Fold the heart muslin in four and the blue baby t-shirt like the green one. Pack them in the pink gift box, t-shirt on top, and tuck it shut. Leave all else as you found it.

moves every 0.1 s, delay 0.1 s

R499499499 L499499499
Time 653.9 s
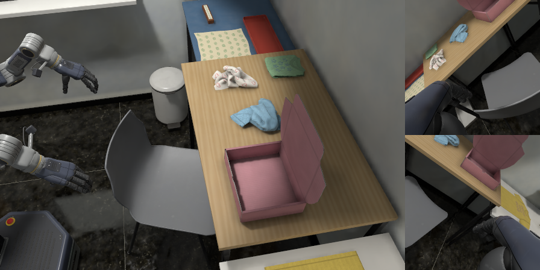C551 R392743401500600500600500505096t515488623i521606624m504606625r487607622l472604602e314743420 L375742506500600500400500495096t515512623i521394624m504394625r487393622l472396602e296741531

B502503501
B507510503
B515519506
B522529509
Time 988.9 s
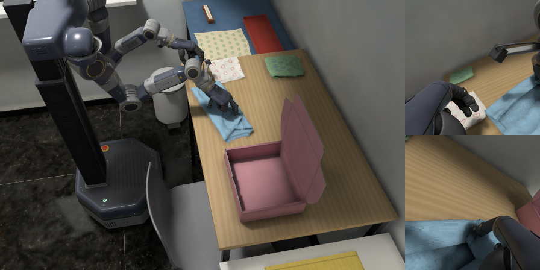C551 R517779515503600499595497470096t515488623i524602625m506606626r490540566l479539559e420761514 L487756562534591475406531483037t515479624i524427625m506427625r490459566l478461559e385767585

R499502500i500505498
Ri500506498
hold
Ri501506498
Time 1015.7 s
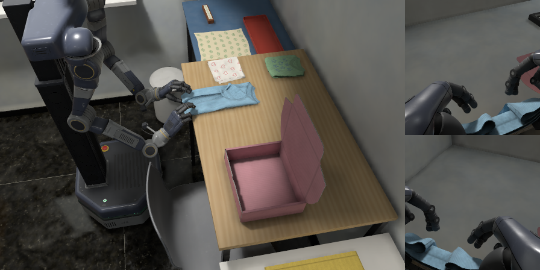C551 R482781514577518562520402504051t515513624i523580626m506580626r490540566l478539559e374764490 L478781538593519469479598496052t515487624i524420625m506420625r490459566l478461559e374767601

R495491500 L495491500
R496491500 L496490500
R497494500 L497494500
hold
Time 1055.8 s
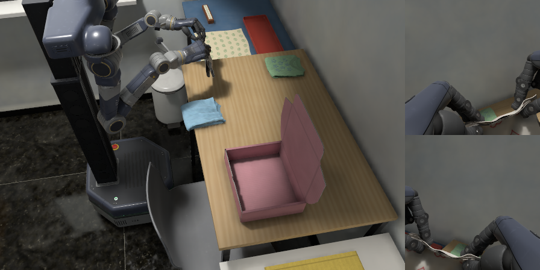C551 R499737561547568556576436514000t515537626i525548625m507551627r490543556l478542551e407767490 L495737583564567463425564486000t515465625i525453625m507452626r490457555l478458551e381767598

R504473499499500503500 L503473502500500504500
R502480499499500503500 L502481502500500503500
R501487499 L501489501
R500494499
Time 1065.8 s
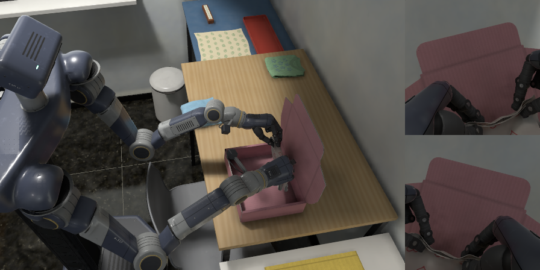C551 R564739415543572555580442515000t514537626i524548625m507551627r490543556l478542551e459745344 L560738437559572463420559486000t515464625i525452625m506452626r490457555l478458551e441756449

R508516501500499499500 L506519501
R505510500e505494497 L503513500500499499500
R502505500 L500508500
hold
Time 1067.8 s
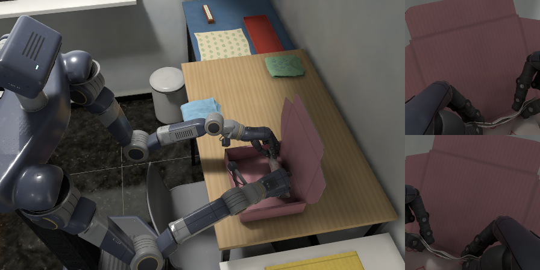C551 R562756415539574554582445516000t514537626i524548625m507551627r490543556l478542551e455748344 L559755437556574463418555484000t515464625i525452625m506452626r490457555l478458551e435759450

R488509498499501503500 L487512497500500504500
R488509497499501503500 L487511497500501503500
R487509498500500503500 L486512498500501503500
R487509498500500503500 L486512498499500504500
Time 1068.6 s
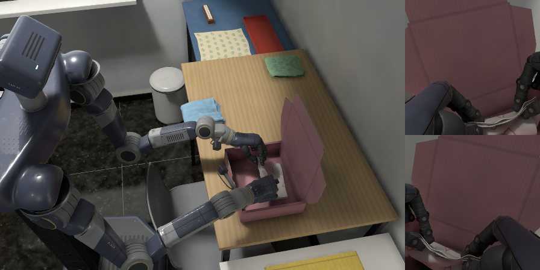C551 R552764413532579552588454516000t514537626i524548625m507551627r490543556l478542551e448754343 L548763435549579462413546484000t515463625i525452625m506452626r490457555l478458551e428763451

R486507497499500505500 L486510497499500505500
R487506497499500505500 L486509498499500505500
R490505498499500504500 L489506499
R494502499 L493504499500500502500
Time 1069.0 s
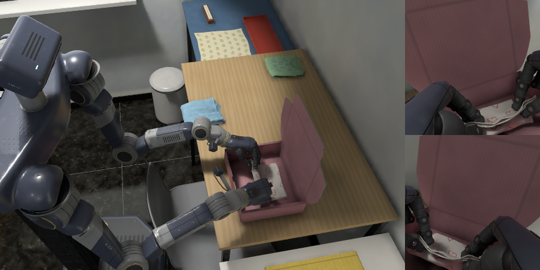C551 R547767412526582552590461516000t514537626i524548625m507551627r490543556l478542551e444756343 L543767434543581460410539483000t515463625i525452625m506452626r490457555l478458551e424764451

R497501500500500501500
hold
R499500500 L498501500
hold
hold
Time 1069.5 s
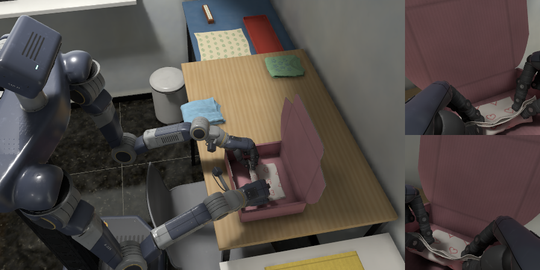C551 R545768411524582551591463517000t514537626i524548625m507551627r490543556l478542551e443757343 L541767434541582460409538483000t515463625i525452625m506452626r490457555l478458551e424764451

hold
R497499500500500503500 L496501500500500504500
R494499499499500507500 L493501499499500507500
R493499499499500508500 L492501499499501508500
R493499499499500508500 L492501499499501509500
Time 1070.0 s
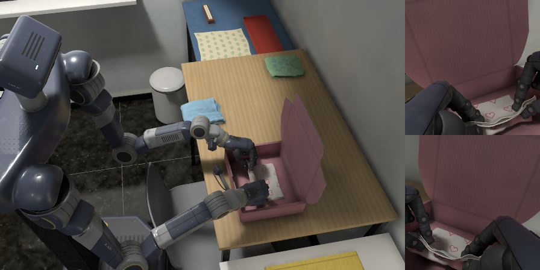C551 R543768411519584550594469517000t514537626i524548625m507551627r490543556l478542551e444756343 L540768433536584459407531483000t515463625i525452625m506452626r490457555l478458551e424764451

R493499499498500508500 L493501499499500509500
R494499499498500508500 L493501499499500508500
R496500499499500505500 L495501499
R498500500500500502500 L497501500500500502500
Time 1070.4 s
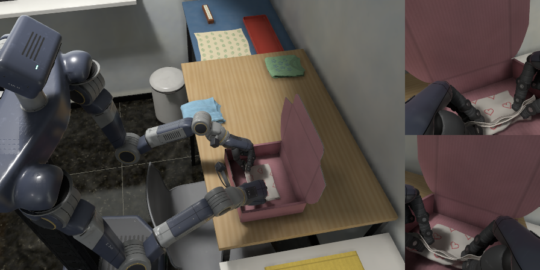C551 R541768411509587548596480517000t514537626i524548625m507551627r490543556l478542551e446755343 L537768433526587457404520482000t515463625i525452625m506452626r490457555l478458551e427763450

hold
hold
R500499499500500501500t507546474 Lt506457475i492520489m497521485r500500501l500501500e502498496
R500499500500500502500t505534483i495488494m498486490r500499502l500499501 L498500500500501502500t504468484i495512494m498512490r500502502l500501501
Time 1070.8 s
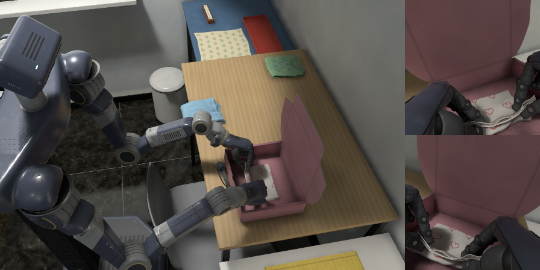C551 R540768411508587548597481517000t514537626i524549625m507551627r490543556l478542551e447755343 L537768433525587457403519482000t515463625i525452625m506452626r490457555l478458551e428762450

R500498500500500502500t502509494i500506500m499503496r500499503l501498505 L498500500500501503500t502491495i500493500m500494497r500501503l501502504
R499498500500500502500t501491499i502516500m500515499r500498508l501497506 L499500500500500502500t500509499i500482501m500482500r500502508l502503506
R499498500500500502500t501486500i505516500m500517500r500498507l501499506 L499500500500500502500t499514500i498482500m499482500r500501505l501502507
R499498501500500502500t500484501i502514499m500514501l500500504 L498500499500500503500t499516502i499485500m499485501
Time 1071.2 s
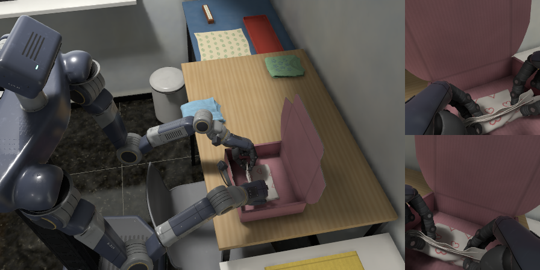C551 R540768410506588548597484517009t515536623i523560626m506560625r490541562l479539556e448754343 L537768433522587457403516482009t516464623i526440626m507440625r490459561l479461556e429762449

R499498501499500502500t500493500i500505499m500505500r500499503l500500503 L498499499t500507501i498494500m500495500r500500502
R498499501499499502500t500499500i500501500 L498499499500500502500i499499500
R498499501i500499500m500499500 Lt500499500m500502500r500500502
R499499501500500501500m500499500 Lr500500502
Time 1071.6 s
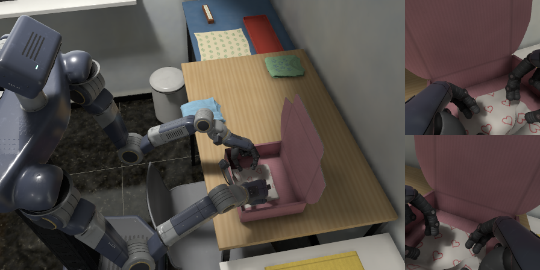C551 R540768410503588547598488518028t515525624i524569625m506569625r490540566l479539560e450753343 L536767433519588457402512482029t515475624i524431626m506431625r490459564l478461559e431761449

Ri500499500 Lm500501500
R499499500 Lr500501501
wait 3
R498499500
hold
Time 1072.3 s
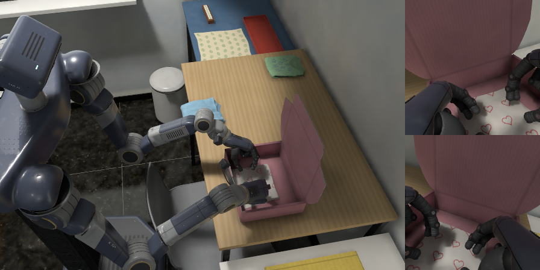C551 R540767410502588547598488518027t515526624i524568625m506568625r490540566l479539560e450752343 L536767433519588457402512482028t515474624i524432625m506432625r490460566l478461559e431761449

hold
hold
R500491500500499499500t500491500i500509500m500509500 L498488502500500498500t500509500i500492500m500491500
R500482501500497499500t500483500i500518500m500517500 L496476504501500496500t500517500i500483500m500483500
R501477501499494500500t500481500i500519500m500519500 L492468509503500493500t500516500m500484500
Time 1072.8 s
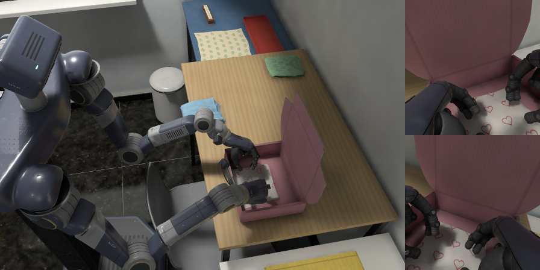C551 R540766410502588547598488518030t515524624i524569625m506570625r490540566l479539560e450752343 L536766433520588457403514482031t515476624i524430626m506430625r490460566l478461559e431761449

R502477503497491500500m500512500 L487467516505499492500
R502482504496490499500 L481475525507498492500
R502490505495490499500 L476485532509498492500
R503495505495490499500e515484499 L474490535510497492500
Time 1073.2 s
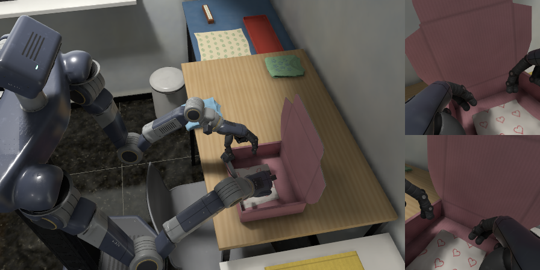C551 R541757411497590544595488530067t515506624i524588625m507588625r490540566l479539560e457746342 L531753440531588464405526482062t515491624i524415625m506415625r490460566l478461559e429762450

R503496506495490499500 L474492535510497492500
R503497506495490499500 L474493535509497492500
R502499506494490499500 L474494535509497492500
R502500506494490499500 L472497534510496492500
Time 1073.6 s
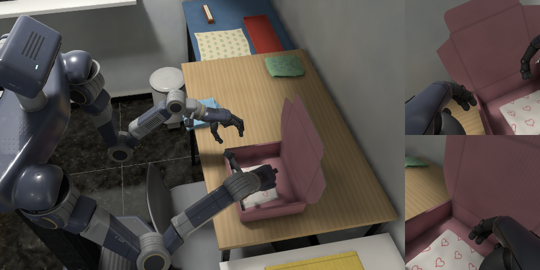C551 R543756414492593536589490545068t515505624i524588625m507588625r490540566l479539560e463740343 L520749456543588479410539483062t515492624i524415625m506414625r490460566l478461559e417766455

R502500506495490498500 L470500533509496491500
R502500506495491498500 L469505531509495491500
R502501506495491498500 L468508529508495491500
R501502506495490498500 L467510529508495491500
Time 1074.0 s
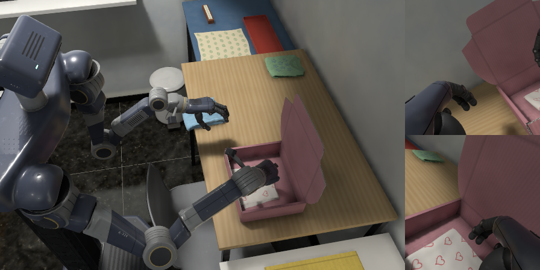C551 R544756416490596527581492558068t515505624i524588625m507588625r490540566l479539560e467735345 L508749471554584494417553484062t515492624i524415625m506414625r490460566l478461559e397768459

R501503506495490497500 L467510529508495491500
R501503507495490497500 L468510528508495491500e441478511
R501504506496490497500 L468511529508494491500e445474511
R501504506496490497500 L468511529508494491500e450470508
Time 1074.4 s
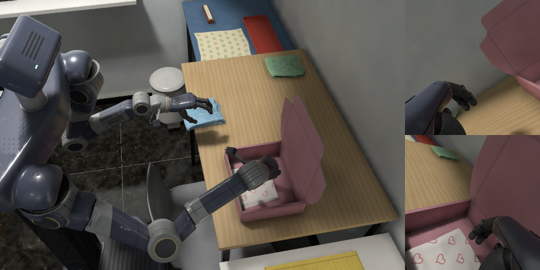C551 R545758418490598517571495571068t515505624i524588625m507588625r490540566l479539560e471731349 L494753483565575509426566485063t515492624i524415625m506414625r490460566l478461559e370761463

R501506506496491496500 L468512528508494491500e457469506
R500506506496490496500 L469517525508494490500e465471504
R499508506496490496500 L470524522508495489500e474476500
R500509506496490496500 L472529520507494489500e485485497
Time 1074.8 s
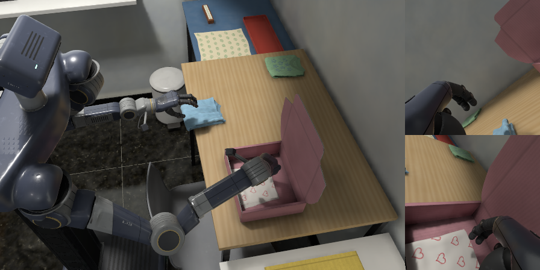C551 R545761421493599510559496581068t515505624i524588625m507589625r490540566l479539560e472728352 L481759496573564523437577488063t515492624i524415625m506414625r490460566l478461559e350747466

R500512505496491496500 L476532514505495489500
R500519504496492496500 L485537511504496491500
R499524503497493496500 L494539507503497493500
R499520501498495498500 L501530503502499495500
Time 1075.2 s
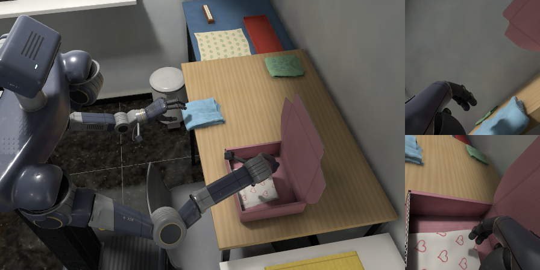C551 R546767423498600503547498588068t515505624i524588625m507589625r490540566l479539560e473727356 L471773503580550534450586491063t515492624i524415625m506414625r490460566l478461559e347744465

R499513500499497499500 L502518501
R499506500 L501508499
L500502499
hold
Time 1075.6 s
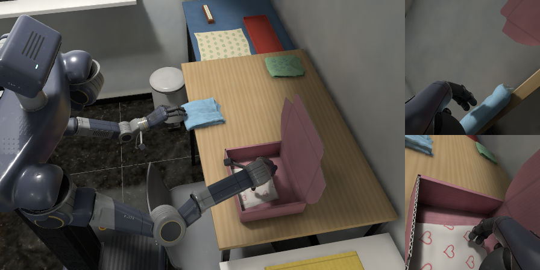C551 R546774424500600501542499591068t515505624i524588625m507589625r490540566l479539560e472728358 L471783504581546535454588492063t515492624i524415625m506414625r490460566l478461559e351748466

hold
hold
hold
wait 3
R495506499
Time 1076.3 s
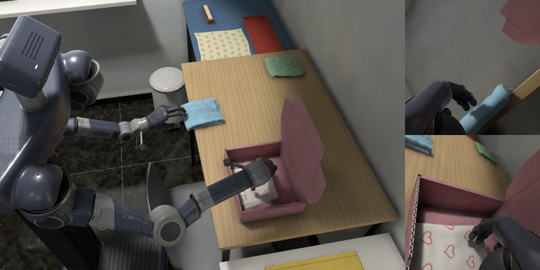C551 R546774424500600501542499591068t515505624i524588625m507589625r490540566l479539560e472728358 L472783504581546535454588492063t515492624i524415625m506414625r490460566l478461559e352748466

R492512498 L499499499
R494512498
R497508499
R498504500 L499499500
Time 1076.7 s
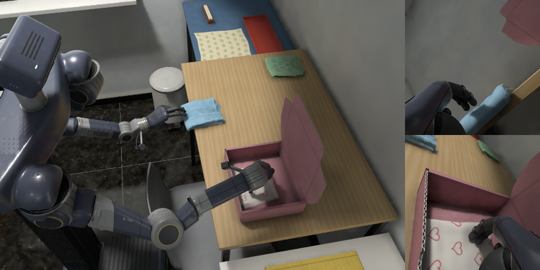C551 R544778423500600501542499591068t515505624i524588625m507589625r490540566l479539560e471731357 L471782504581546535454588492063t515492624i524415625m506414625r490460566l478461559e352748466

hold
hold
hold
R501500500 L505498500
R504500500 L511496501
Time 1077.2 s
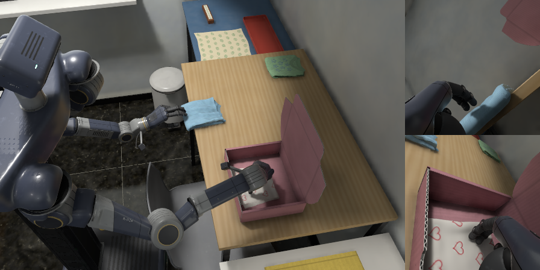C551 R544778423500600501542499591068t515505624i524588625m506589625r490540566l479539560e470732357 L471782504581546535454588492063t515492624i524415625m506414625r490460566l478461559e351748466

R507500501 L515495502
R510500501 L516495503
R510500501 L516496502
R509500501 L515496502
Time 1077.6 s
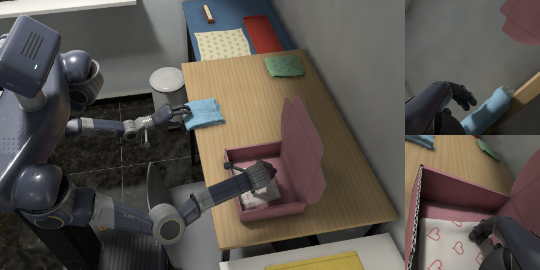C551 R547779424500600501542499591069t516504624i524588625m507588625r490540566l479539560e472728360 L478781505581546535454588492063t515492624i524415625m506414625r490460566l478461559e355751467

R507500501 L512495501
R505500500 L509495501
R502500500t499502500m499501500 L505494501
L502495500
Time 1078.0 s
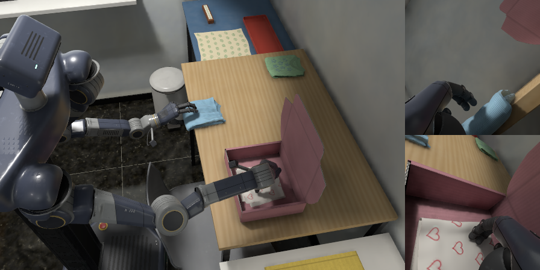C551 R550779425500600501542499591069t516504624i524588625m507588625r490540566l479539560e474724364 L483779506581546535454588492063t515492624i524415625m506414625r490460566l478461559e359754467

L500496499
Rt499502500
Rt499502501
hold
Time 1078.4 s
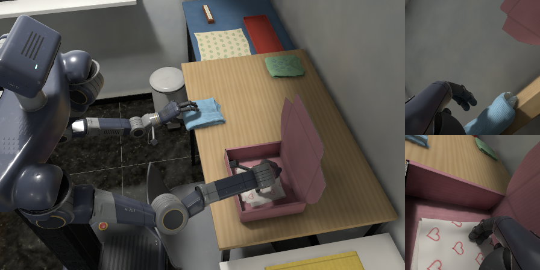C551 R551778425500600501542499591069t515505625i524588625m506589625r490540566l479539560e474724364 L484778507581546535454588492063t515492624i524415625m506414625r490460566l478461559e360754467

Rm501501501
Rt498502500m501500500
R499499499t499504500i500497500m500497500
R499494499t500511500i499494500m500493499r500500497l501501498
R498487498501500499500t501517499i499490500m500491499
R496477497502500498500t500497499i500502500m500502500r500500499l500500499
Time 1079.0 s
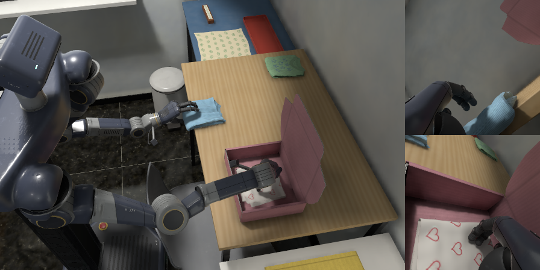C551 R551777425500600501542499591057t515512625i523584625m506584625r490540565l479539559e474724364 L484778507581546535454588492063t515492624i524415625m506414625r490460566l478461559e360754467

R494474496503500498500t500490500i500506500m500506501r500500502l500500502
R496483497l500500502e500500490
R498495499501500500500t500495500i500503500l500500501e501497496
R499499500
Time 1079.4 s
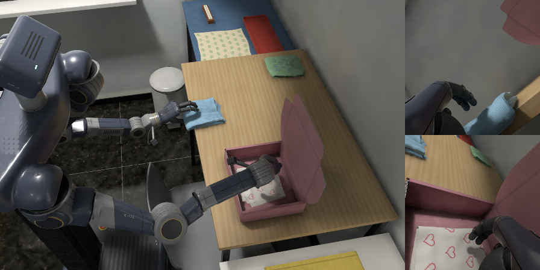C551 R550769424502600504542495591067t515506625i523588625m506588626r490540566l479539560e474726358 L484778507581546535454588492063t515492624i524415625m506414625r490460566l478461559e360754467

hold
hold
R497491497502500499500 L499500499t500494500i500505500m500505500
R494483495503501498500 L498500499
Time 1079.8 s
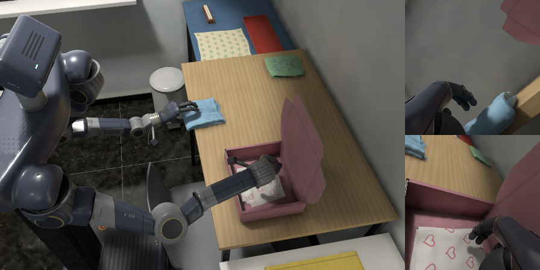C551 R550769424502600505542495591068t515505625i523588625m506589626r490540566l479539560e474725358 L484778507581546535454588492062t515492624i524415625m506415625r490460566l478461559e360754467

R491478493504502498500 Lt500494500i500505500m500505500
R490474492505502498500 L498500499t500496500i500505500m500505500
R489472489505503498500 L498500499t500496500i500505500m500505500
R488474486505503497500 L498500500t500496500i500505500m500505500
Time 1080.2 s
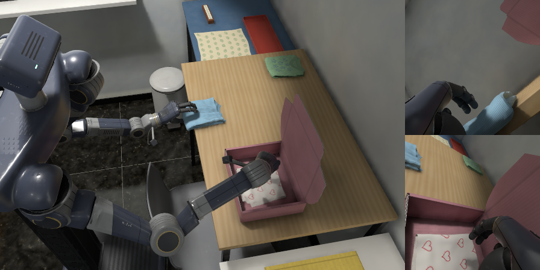C551 R546759421506599511544487589068t515505625i523588625m506589626r490540566l479539560e472729351 L484778506581546535454588492048t515485624i524422626m506422625r490460566l478461559e359754467

R488478481505503497500 L498500500t500496500i500505500m500505500
R487483477505504497500 L498500499t500496500i500505500m500505500
R487488474505504497500 L498500499t500496500i500506500m500505500
R488492472504504498500 L498500499t500496500i500506500m500505500
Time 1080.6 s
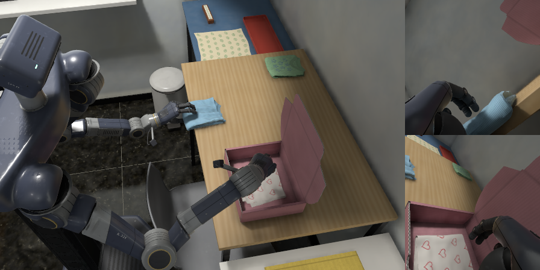C551 R542750413512598518549478585068t515505625i523588625m506589626r490540566l479539560e467735343 L483779506581546535454588492038t515481624i524428626m506428625r490460566l478461559e359754467

R488494471504504498500e483513480 L498500500t500496500i500506500m500505500
R488494471504504497500 L498500500t500496500i500506500m500505500
R488494470504504497500 L498500500t500496500i500506500m500505500
R488494471504504497500 L498500499t500495500i500506500m500505500
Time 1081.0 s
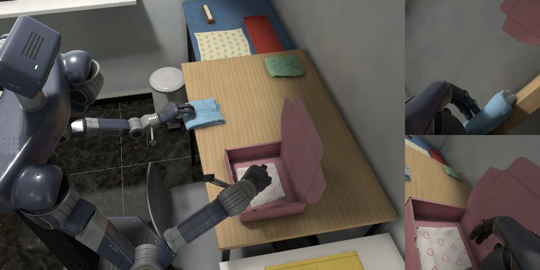C551 R537747400517596524553471580068t515505625i523588625m506589626r490540566l479539560e459741334 L483779506581546535454588492026t515476624i524436626m506434625r490460566l478461559e359754467

R488495471504504497500 L497501500t500495500i500506500m500505500
R488495471504504498500 Lt500495500i500506500m500505500
R488495471504504498500 L498500500t500495500i500506500m500505500
R488495471504504497500 Lt500495500i499507500m500506500
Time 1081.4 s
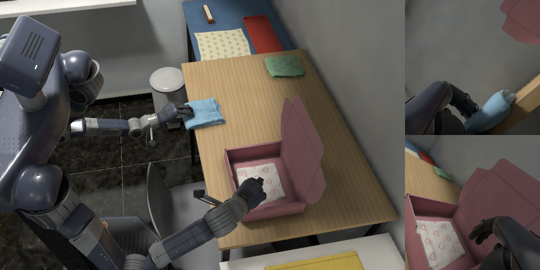C551 R533745387522593529557464574068t515505625i523588625m506589626r490540566l479539560e450748329 L482779506581546535454588492014t515470625i524443626m506440626r490460566l478461559e358754467

R488495471504504497500 L498500500t500495500i499507500m500506500
R489494473503504498500 L498501500t500494500i499508499m500506500
R491496480502503498500 L498501500t500494500i500507498m500506500
R495497487502502499500 L498501500t500492499i499505498m500507499
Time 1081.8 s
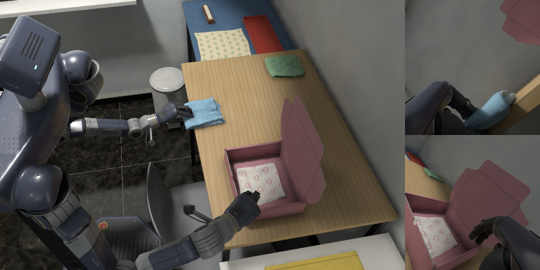C551 R529743375528590532559457568068t515505625i523588625m506589626r490540566l479539560e441753327 L482779506581546536454588492006t515467625i525447626m506446627r490460566l478461559e358753467

R497499494501501500500 Lt500494498m500503498
Lt501478492i496512495m499511494r500500499l501500499
Lt504462483i494519491m498518489r500500497l501500497
R499499501 Lt506453475i492524488m497522486
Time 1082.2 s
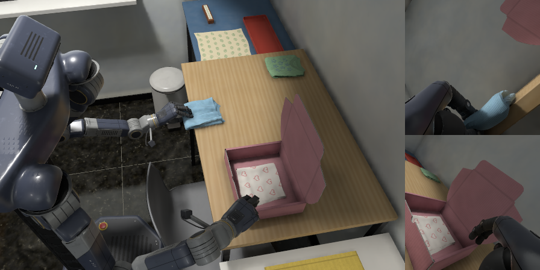C551 R528742373529590533560456567068t515505625i523588625m506589626r490540566l479539560e439754327 L482779506582546536454588492003t515466625i525449626m507448626r490460565l479461559e358753467

Lr500500497l501500497
Lt506456475r500500497l501500498
Lm497522486l500500498
R499499501 Lr500500497l500500498
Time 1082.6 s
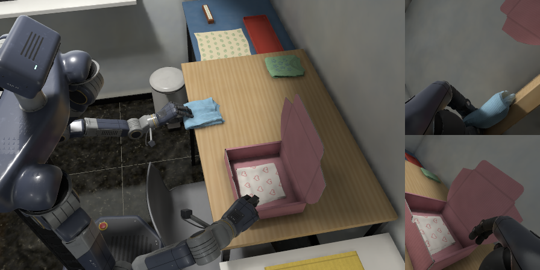C551 R528742373529590533560456567068t515505625i523588625m506589626r490540566l479539560e439754327 L482779506582546535454588492000t516464625i525448626m507448626r490460561l479461555e358753467

Ll500500498
Lr500499497l500499498
hold
Ll500499499
Lr500499499l500499499
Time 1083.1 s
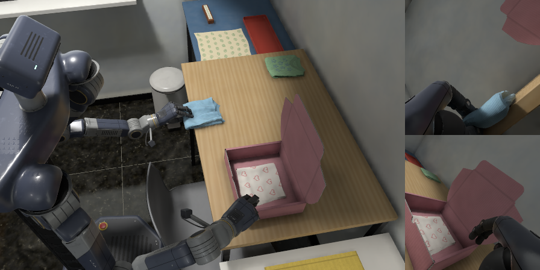C551 R528742373529590533560456567068t515505625i523588625m506589626r490540566l479539560e439754327 L481779506582546536454588492000t516463625i525448626m507448626r490460558l479460552e358753467

L501498500500500501500
L504492501499500504500r500499499l500499499
L507485502499499506500r499499499
L510479502499499508500
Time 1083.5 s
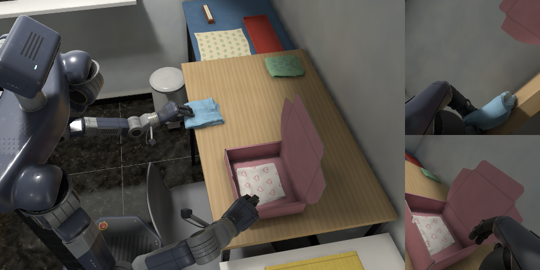C551 R528742373529590533560456567068t515505625i523588625m506589626r490540566l479539560e439754327 L483777506580549535451586491000t516463625i525448626m507449626r490459557l478459551e358753467

L513477502499500509500r499498499
L513476502498501509500
L513476502498500509500
L514477502499500509500
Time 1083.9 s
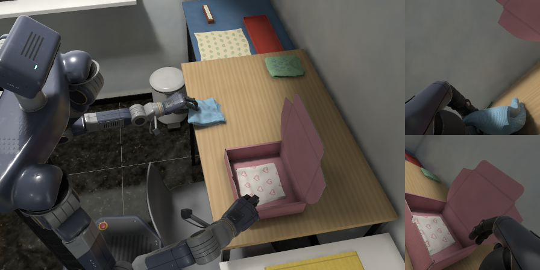C551 R528742373529590533560456567068t515505625i523588625m506589626r490540566l479539560e439754327 L488768507572560534439579489000t515463625i525449626m507449626r489457556l478458551e360755466

L515478503499500509500
L516479503498500509500
L516479503498500509500e540518496
L516478503499500510500e551520486
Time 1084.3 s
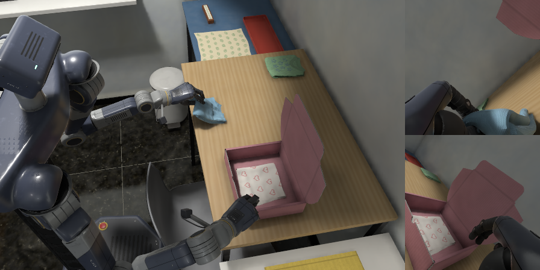C551 R528742373529590533560456567068t515505625i523588625m506589626r490540566l479539560e439754327 L495759509563571532429569487000t516463625i525449626m507449626r489457556l478458551e370760468

L516479503499500510500
L515483502498500510500
R499500500 L514484501498501510500
L515482501498502511500e587490464
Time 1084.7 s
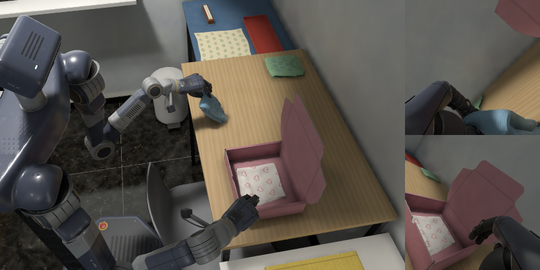C551 R528742373529590533560456567068t515505625i523588625m506589626r490540566l479539560e439754327 L502751510552580530420558486000t516464625i525449626m507449626r489457556l478458551e397768458

L516480502499502512500
L516478502499503512500
L515477500499504511500
L513476499499506510500
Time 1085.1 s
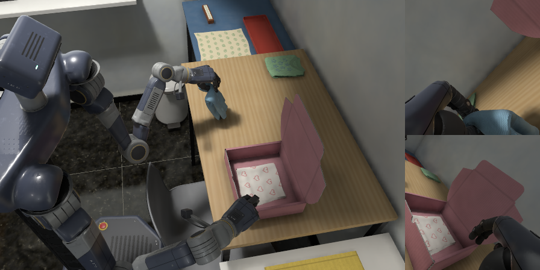C551 R528742373529590533560456567068t515505625i523588625m506589626r490540566l479539560e439754327 L509743510538589526410542488000t516464625i525449626m507449626r489457556l478458551e432760448

R499499500 L509478497499507509500
L505484497499505506500
L502491498500503503500
L500496499
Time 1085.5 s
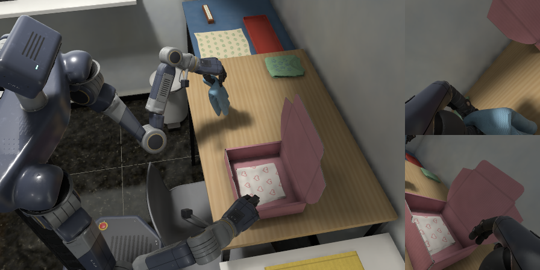C551 R528742373529590533560456567068t515505625i523588625m506589626r490540566l479539560e439754327 L512735509530593522405532496000t516464625i525449626m507450626r489457556l478458551e450750452

hold
hold
hold
hold
